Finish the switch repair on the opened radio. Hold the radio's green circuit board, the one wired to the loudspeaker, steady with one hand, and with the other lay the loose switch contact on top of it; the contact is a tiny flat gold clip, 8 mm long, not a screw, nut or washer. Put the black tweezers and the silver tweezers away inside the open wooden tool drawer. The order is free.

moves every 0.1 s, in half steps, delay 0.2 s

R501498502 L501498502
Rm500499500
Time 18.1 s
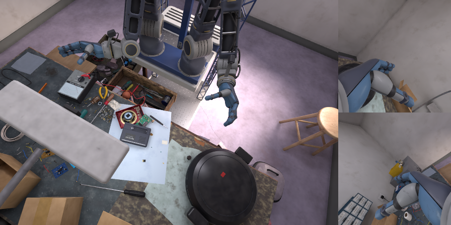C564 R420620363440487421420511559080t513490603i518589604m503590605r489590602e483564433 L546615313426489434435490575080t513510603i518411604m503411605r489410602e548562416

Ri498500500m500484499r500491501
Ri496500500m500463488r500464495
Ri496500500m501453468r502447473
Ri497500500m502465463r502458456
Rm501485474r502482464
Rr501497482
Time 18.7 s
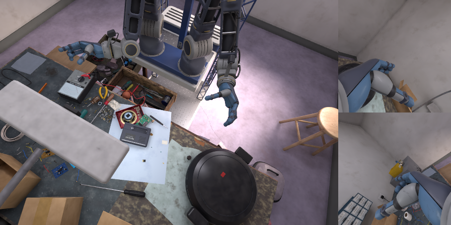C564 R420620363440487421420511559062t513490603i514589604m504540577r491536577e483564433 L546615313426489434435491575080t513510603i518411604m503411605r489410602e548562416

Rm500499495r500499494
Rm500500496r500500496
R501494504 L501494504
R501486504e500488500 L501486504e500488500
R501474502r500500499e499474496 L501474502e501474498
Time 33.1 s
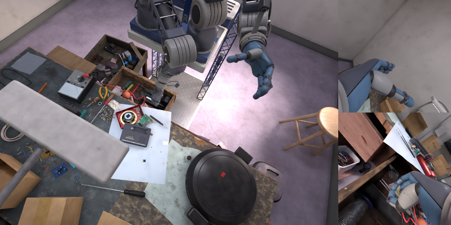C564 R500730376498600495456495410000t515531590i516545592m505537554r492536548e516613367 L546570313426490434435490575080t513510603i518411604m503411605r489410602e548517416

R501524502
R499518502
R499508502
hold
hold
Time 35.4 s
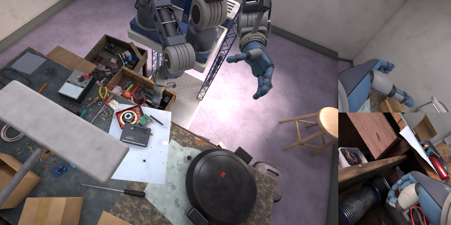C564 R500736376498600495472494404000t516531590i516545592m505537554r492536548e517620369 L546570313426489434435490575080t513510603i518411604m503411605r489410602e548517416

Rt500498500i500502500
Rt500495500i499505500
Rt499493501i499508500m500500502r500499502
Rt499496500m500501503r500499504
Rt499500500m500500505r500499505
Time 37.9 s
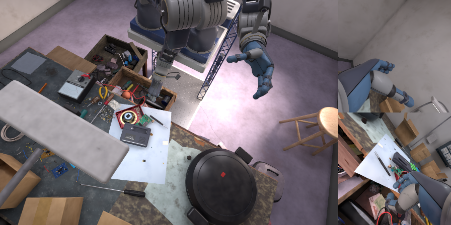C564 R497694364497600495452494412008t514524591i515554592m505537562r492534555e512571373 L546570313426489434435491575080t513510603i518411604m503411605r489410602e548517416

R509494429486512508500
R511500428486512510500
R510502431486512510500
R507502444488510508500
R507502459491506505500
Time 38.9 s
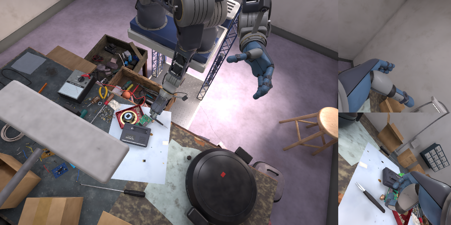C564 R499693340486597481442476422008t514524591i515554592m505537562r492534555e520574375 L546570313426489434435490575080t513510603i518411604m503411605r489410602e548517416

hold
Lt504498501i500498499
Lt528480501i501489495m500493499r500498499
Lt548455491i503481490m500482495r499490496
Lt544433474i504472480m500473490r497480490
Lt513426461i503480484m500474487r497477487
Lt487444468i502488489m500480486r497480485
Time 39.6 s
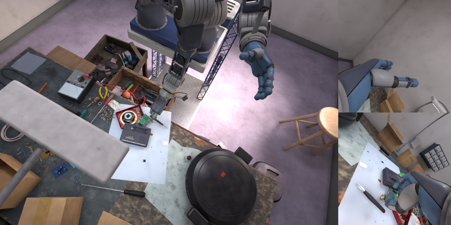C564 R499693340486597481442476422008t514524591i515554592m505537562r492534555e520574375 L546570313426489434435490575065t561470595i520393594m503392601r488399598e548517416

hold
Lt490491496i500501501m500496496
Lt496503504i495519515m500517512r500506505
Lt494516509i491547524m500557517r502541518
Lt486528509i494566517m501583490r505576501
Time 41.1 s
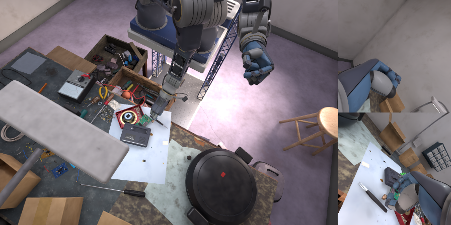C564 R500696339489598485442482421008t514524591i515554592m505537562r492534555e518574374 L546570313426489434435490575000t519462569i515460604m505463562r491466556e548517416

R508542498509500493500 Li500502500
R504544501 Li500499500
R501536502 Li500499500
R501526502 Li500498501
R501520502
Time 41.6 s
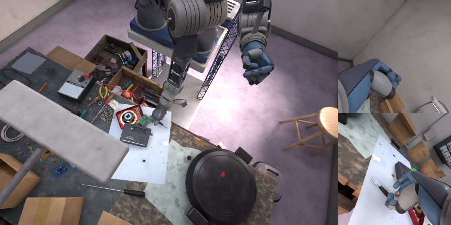C564 R502707338495600493441491420008t514524591i515554592m505537562r492534555e517582371 L546570313426489434435490575000t518463567i515461604m505463562r491466556e548517416

R501512502 Li500501500
Li500501500
R500500500
hold
hold
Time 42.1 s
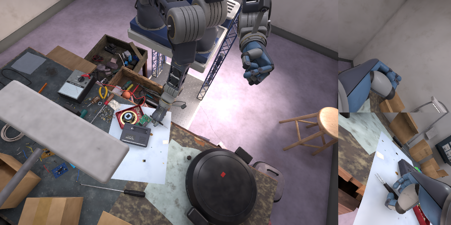C564 R502710338495600493441491420008t514524591i515554592m505537562r492534555e517585370 L546570313426489434435490575000t518463567i515461604m505463562r491466556e548517416

hold
Rt500505500i500495500
hold
Ri501495500
Ri501494500
Ri501495500
Ri500499500
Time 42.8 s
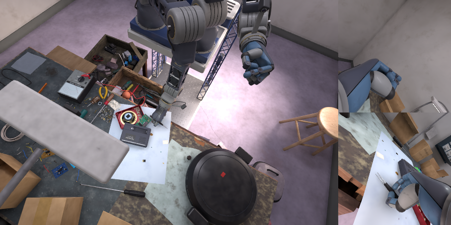C564 R502710338495600493441491420001t514529591i515549592m505537562r492534555e517585370 L546570313426489434435490575000t518463567i515461604m505463562r491466556e548517416

Rt500500499i500498498
Rt500502498i500497497m500500497r500500498
R501492502
R501480502t501504498i501496498r500500497
R501470502m500500497
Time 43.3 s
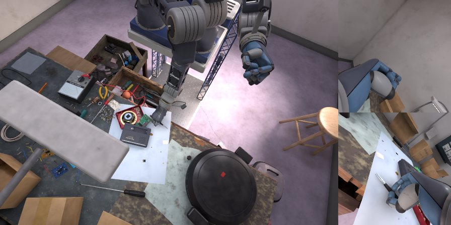C564 R502710338495600493441491420000t514528590i516546591m506537560r492534554e517585370 L546570313426489434435490575000t518463567i515461604m505463562r491466556e548517416

R501466502r500500498
R501454502m500500497r500500498
R501440502
R499440502t500504499m500500498r500500498
R499450502
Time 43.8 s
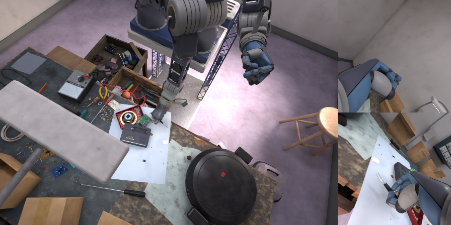C564 R502700338495600493441491420000t515529590i516546591m506537556r492534551e516574374 L546570313426489434435490575000t518463567i515461604m505463562r491466556e548517416

R501466502
Rm500501499r500501499
hold
hold
hold
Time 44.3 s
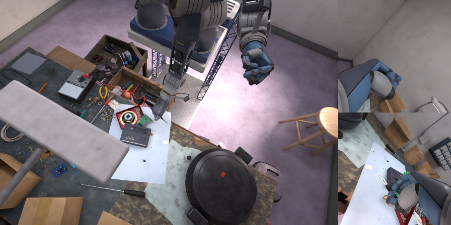C564 R502691338495600493441491420000t515529590i516546592m506537554r492534549e516567377 L546570313426489434435490575000t518463567i515461604m505463562r491466556e548517416

R494500524502498499500r500501499 L506510498495504495500
R489504549502494499500 L510524491489508491500
R486510568502490499500 L512540490484514486500
R483512582503488497500 L512552492481518483500
R481512586505488496500 L515558496478518481500
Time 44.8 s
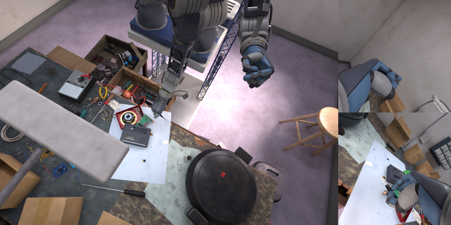C564 R500692345495600493443492418000t515529590i516546592m506538554r492536548e514568376 L547574311422490438438498578000t518463567i515461604m505463562r491466556e553518405

R481514586503488497500 L512560499478518481500
R485524581503488497500 L513562501478518481500
R490536574506488498500 L513560501478520479500
R496552561506488498500 L511560501478520479500
R503564547505490496500 L509560502478518479500
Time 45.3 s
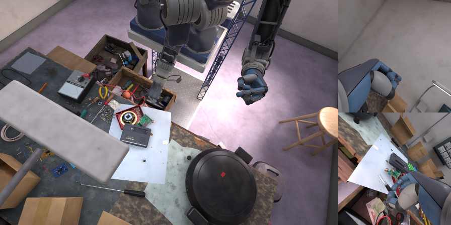C564 R496698367499600497453497412000t515529590i516546592m506538554r492536548e510576371 L551591310411494454454524585000t518463567i515461604m505463562r491466556e568530379

R506570536505490496500 L508558500478518481500
R507570531506488498500 L508558500480518481500
R506570529506488498500 L509558502479520479500e552558465
R507568525505490496500 L509556502478520479500e567558479
R505562519 L510556499478518481500e567558485
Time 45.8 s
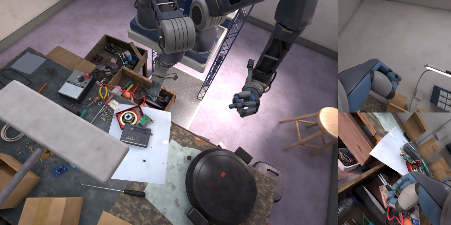C564 R497716378501600503463503407000t515529590i516546592m506538554r492536548e512600366 L553608310404504471476549584000t518463567i515461604m505463562r491466556e580546363

R503554510502498499500 L508556500480518481500e559558490
R501544504 L510556499479518479500e549556490
R499534502 L510556499478518479500e532554481
R499526502 L510554497478518479500
R501520502 L508552498480518481500
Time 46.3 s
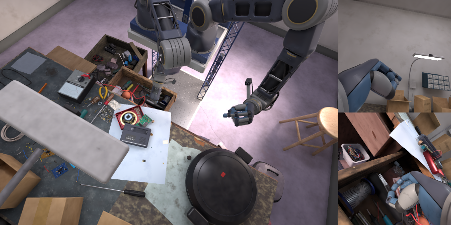C564 R498732382502600505466505406000t515529590i516546592m506538554r492536548e512614366 L555624310403518486502567574000t518463567i515461604m505463562r491466556e595561359

R501512502 L506542500486514485500
L504528501489510491500
L502514501494504493500
hold
hold
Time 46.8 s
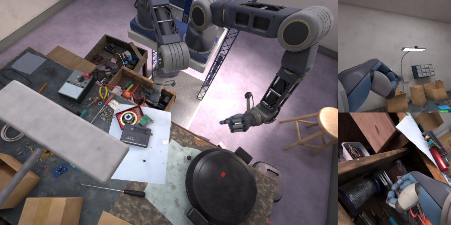C564 R498735382502600505466505406000t515529590i516546592m506538554r492536548e512617366 L557637309405530495521576561000t518463567i515461604m505463562r491466556e596570354

hold
hold
hold
L499496504
hold
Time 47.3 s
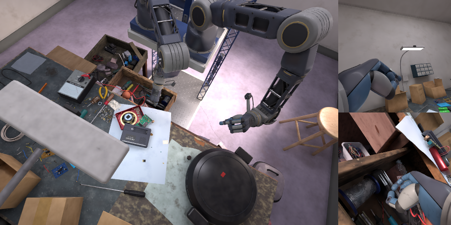C564 R498735382502600505466505406000t515529590i516546592m506538554r492536548e512617366 L557637309405530495521576561000t518463567i515461604m505463562r491466556e596570354

Rt499504498i500497499 L499496504
hold
hold
hold
hold
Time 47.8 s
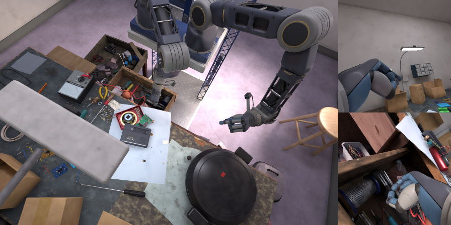C564 R498735382502600505466505406000t515529590i515546592m506538554r492536548e512617366 L557636310405530495521576561000t518463567i515461604m505463562r491466556e596569354

hold
hold
Rt500503498
Rt500501499i500498499
Rt500499500i500501500
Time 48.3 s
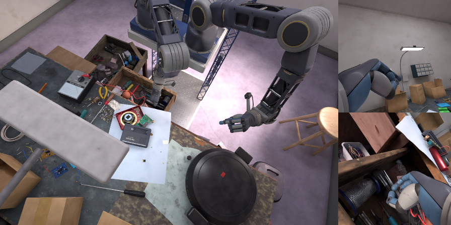C564 R498735382502600505466505406000t514529590i515546592m506538554r492536548e512617366 L557636310405530495521576561000t518463567i515461604m505463562r491466556e596569354

Rt500497500i500503500
Rt500495500i499505500
Rt500496500i499506500
Rt500499501m500499503r500499503
Rm500499504r500499504
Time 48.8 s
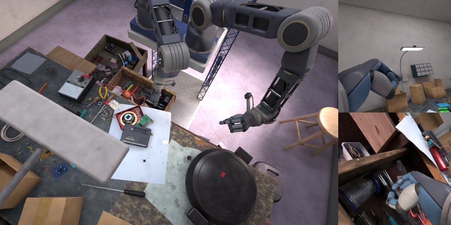C564 R498735382502600505466505406005t514526590i515550592m506538554r492536548e512617366 L557636310405530495521576561000t518463567i515461604m505463562r491466556e596569354

Rt500501500m500499505r500499504
R500488500
R500476500
R499470502m500500502r500500502
R499472502
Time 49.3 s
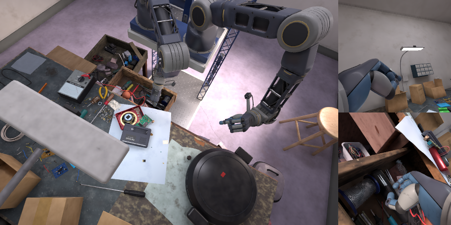C564 R498733381502600505466505406006t514526590i515553592m506536559r492534552e512615366 L557636310405530495521576561000t518463567i515461604m505463562r491466556e596569354

R501480502m500500502r500500502
Ri500500499
hold
hold
R500478500t500501500i500499500m500500501 L501504502498502499500
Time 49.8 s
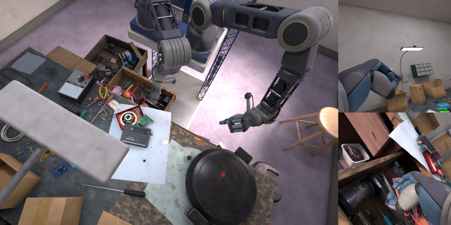C564 R498729382502600505466505406006t514526590i515553591m506536562r492534555e512611366 L557636310405530495521576561000t518463567i515461604m505463562r491466556e596569354

R499454496498500501500t500502499i500498499m499500500 L502510501495504497500
R498434484496504501500t500499500i500500501m500500501 L502516501492506494500
R494422473494508502500t500502499i500498499m500500499 L502520501492508492500
R495416466495512504500t501503499i501497499m500500497r500500498 L502524501491508490500
R495414462495512504500t500500501i500499500m500501500r500500501 L504528501489510489500
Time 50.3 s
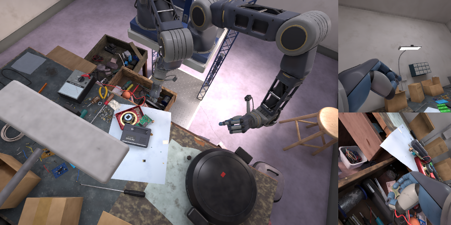C564 R497714377501600502463502407004t514527590i515552591m505536562r492534555e511597366 L558641309406534498527578556000t518463567i515461604m505463562r491466556e596573353

R495414460494512502500i500501501 L504530499487510489500
R495418460492510502500m500500502 L504530501489510489500
R499430452485506500500 L504530501489510489500
R503446443477502498500 L504530501489510489500
R506464432468500498500 L504532501489510489500
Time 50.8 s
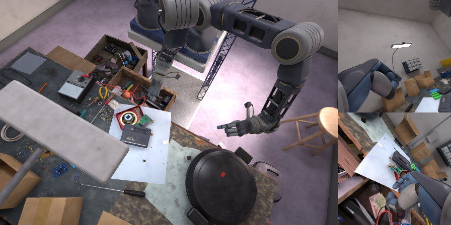C564 R497693364500600492455493411004t514527591i515552592m505536562r492534556e509571373 L559650309410544502540581543000t518463567i515461604m505463562r491466556e596579350

R510474426466498497500 L504532501486510487500
R512478424463496496500 L504530499486510487500
R510480424463496496500 L504530499489512489500
R510484424463496496500 L504532501489512489500
R511484422466496497500 L504530501489510489500
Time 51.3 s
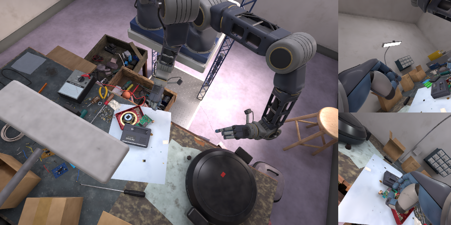C564 R499687344503593464456469416004t514527591i515552592m505536562r492534556e509572372 L561659309415553505552580531000t518463567i515461604m505463562r491466556e595586347

R513490420475496499500 L504530501489510489500
R514494417485496500500 L504530501487510489500
R513500413502496506500 L504530501487510489500
R514504409517496510500 L504530501488510487500
R515508406524498510500 L504530501488510487500
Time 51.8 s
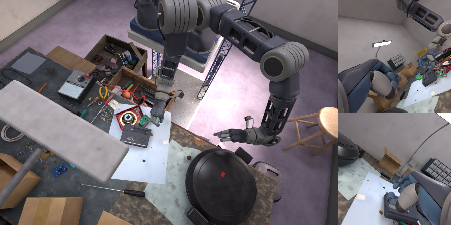C564 R502685320504586449459455421004t514527591i515552592m505536562r492534556e509577370 L562668308422562506562577516000t518463567i515461604m505463562r491466556e593592344

R515510406526498509500 L502532501489510489500
R516512408526498509500 L504530501487510489500
R514512411526498509500 L504528501489510489500
R512518418524498510500 L502524501491508490500
R511524428521498509500e556568501 L501520502492508492500
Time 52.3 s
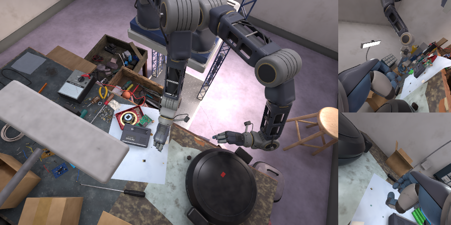C564 R506689295496596471465471411004t514527591i515552592m505536562r492534556e512580370 L564677308430571506571570501000t518463567i515461604m505463562r491466556e591597342

R513530457512496505500 L502514501493506496500
R508532485 L502510501495504497500
R498522499 L501504502497502497500
hold
hold
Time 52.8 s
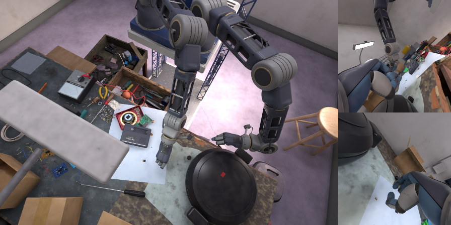C564 R508697285493598480467479408004t514527591i515552592m505536562r492534556e520593370 L564681307433574505574567494000t518463567i515461604m505463562r491466556e590599341

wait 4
R499496504
hold
hold
R499498502
hold
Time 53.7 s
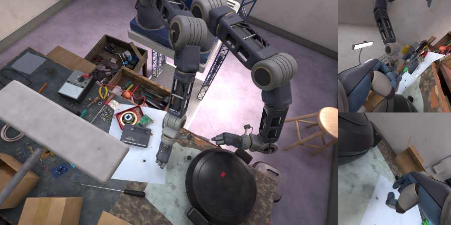C564 R508697285493598480467479408004t514527591i515552592m505536562r492534556e520593370 L564681307434575505574567494000t518463567i515461604m505463562r491466556e590599341

R497500503502502499500 L501498504
R497508503508504498500
R500518500512504497500
R502528499513502494500e518536503
R501532502513502494500e499534496
R499534502509502495500e487532491
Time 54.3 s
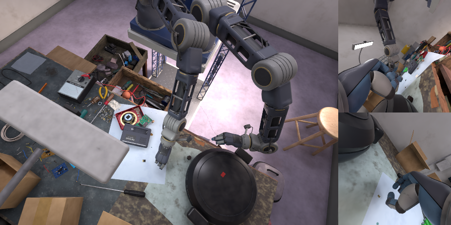C564 R508701285495599488465487407004t514527591i515552592m505536562r492534556e523598370 L564681308434575505574567494000t518463567i515461604m505463562r491466556e590599341

R501536502
R501530502500502500500
R499524502 L499498502
R499512502
hold
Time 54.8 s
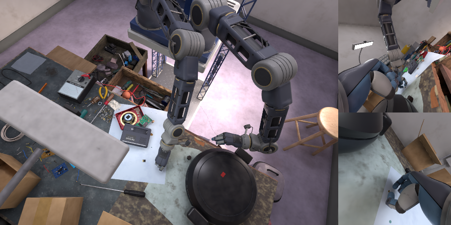C564 R508710285497600492463491408004t514527591i515552592m505536562r492534556e520606369 L564681308434575505574567494000t518463567i515461604m505463562r491466556e590599341

R501498502
hold
R499498502t500502500i500499500
Rt500506500i500495500
hold
Ri500495500
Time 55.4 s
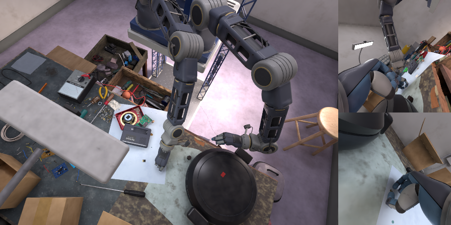C564 R508711285497600492463491408002t514529591i515550592m505536562r492534556e521606369 L564681308434575505574567494000t518463567i515461604m505463562r491466556e590599341

Rt500503500i501495500
Rt500503500i501495500
Rt500504500i501495499
R499492502t500501498i500498498r500500499
R499480502t501504496i501496496m500500498r500500498
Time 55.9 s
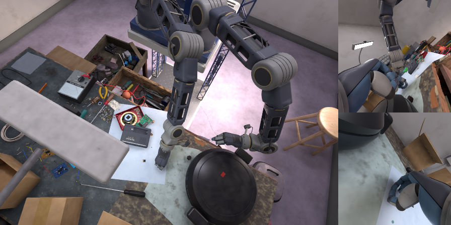C564 R508710285497600492463491408000t514533592i516545593m505536562r492534556e521606369 L564681308434575505574567494000t518463567i515461604m505463562r491466556e590599341

R501470502m500500497r500500497
R501464504i501495498
R499452502t500505498m500500497r500500498
R499438502
R499438504m500500497r500500498
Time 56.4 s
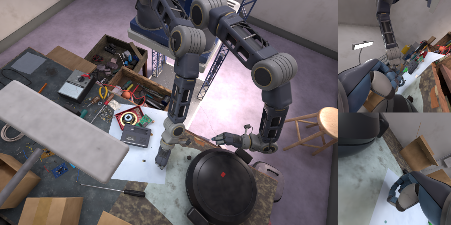C564 R508702285497600492463491408000t515533590i516545592m505536559r492534553e520599369 L564681308433574505574567494000t518463567i515461604m505463562r491466556e590599341

R499450504
R499470502i500495497m500500498r500500498
R499486502
hold
Rm500501499r500501498
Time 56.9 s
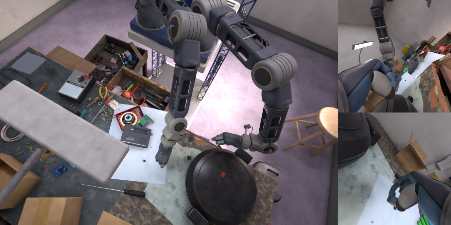C564 R508692285497600492463491408000t514533591i516545592m505536555r492534550e518589370 L564681308433575505574567494000t518463567i515461604m505463562r491466556e590599341

Rt501503498i501496498r500501499
Ri501497498m500500501r500501500
Rr500500501
Rm500500502r500500502
R494496514500502500500e519498509 L489500505
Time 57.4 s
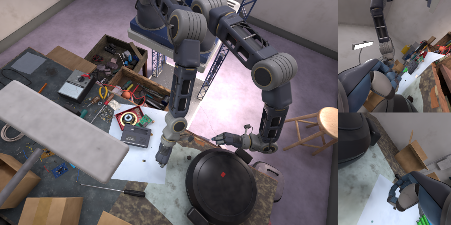C564 R508692285497600492463491408000t515532591i516544592m505537556r492535549e518588370 L564681308434575505574567494000t518463567i515461604m505463562r491466556e590599341

R484492532500508500500 L472502512
R475486553500516500500 L453506519
R466482570500522500500e534464526 L436508524e483482492
R461482582501524498500 L427510527
R457484585501526498500 L423510528
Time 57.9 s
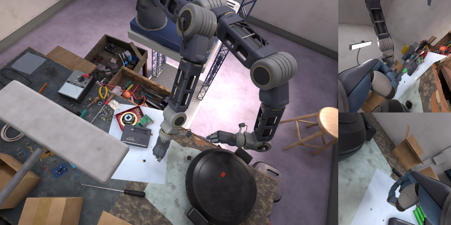C564 R503690295496600493453492412000t515532591i516544592m505537557r492535551e527584375 L555683311433574505574567494000t518463567i515461604m505463562r491466556e587596340

R459488584502524499500 L423512528
R461492582502524499500 L425510527
R461498577502524499500 L423510528
R462502573502522499500 L423512528
R466504570502520499500 L423512528
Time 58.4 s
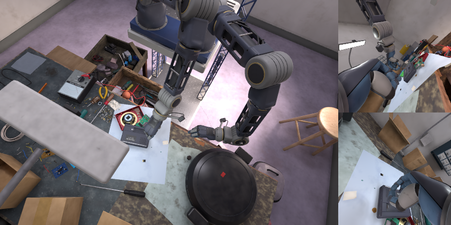C564 R493688317496600495434493425000t515532591i516544592m505537557r492535551e523571378 L534687318434575505574567494000t518463567i515461604m505463562r491466556e579593337

R467506567500520500500 L423510530
R467510567502520499500 L425510527
R465510568502522499500 L428510526e477508492
R469508561502518499500 L440508523
R477506550502514499500 L455506517
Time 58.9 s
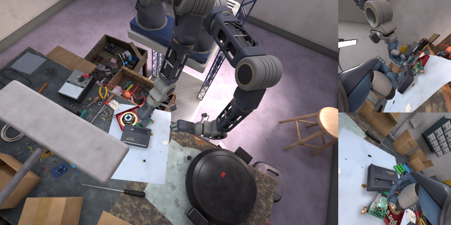C564 R483690335496600497421495439000t515532591i516544592m505537557r492535551e519568378 L513690325434575505574567494000t518463567i515461604m505463562r491466556e571594334

R486504531500510500500 L472502512
R494500514 L490500507
hold
R501498502
hold
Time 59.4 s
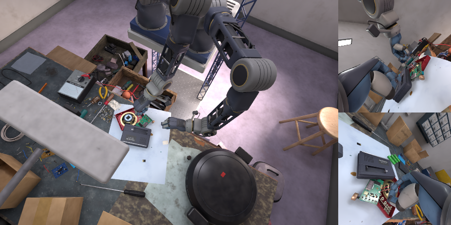C564 R480691342496600497417495445000t515532591i516544592m505537557r492535551e517568377 L507692328434575505574567494000t518463567i515461604m505463562r491466556e568595333

hold
hold
L499498502
hold
R501500502
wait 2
R502500501 L496498501
R502506499 L480504503
R503512497499502498500 L461510509500502500500
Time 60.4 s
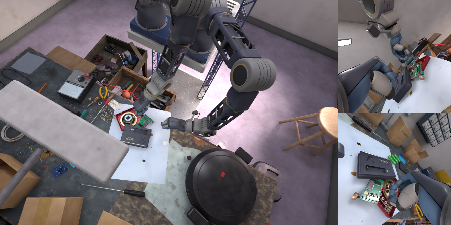C564 R480692342496600497417495445000t515532591i516544592m505537557r492535551e518568377 L506692328434575505574567494000t518463567i515461604m505463562r491466556e568595333

R503514495 L443516512
R505514495500502500500 L431520513500502500500
R505516495 L433520513500504500500
R505516495 L446522513
R503516497500502500500 L464524512
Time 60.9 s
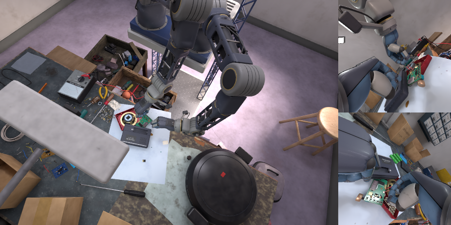C564 R481696340496600497416495446000t515532591i516544592m505537557r492535551e519573375 L491696330434574507574567492000t518463567i515461604m505463562r491466556e559601331

R503514495 L482526511
R505514495 L494522508
R503516497500502500500 L498516507
R503514497
R502512499
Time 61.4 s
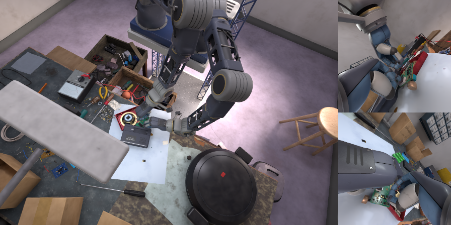C564 R482700339496600498415496447000t515532591i516544592m505537557r492535551e520577374 L486703333434574507574567492000t518463567i515461604m505463562r491466556e556608331

R501512502 L501500502
R498510501
R500510500
R501510502
hold
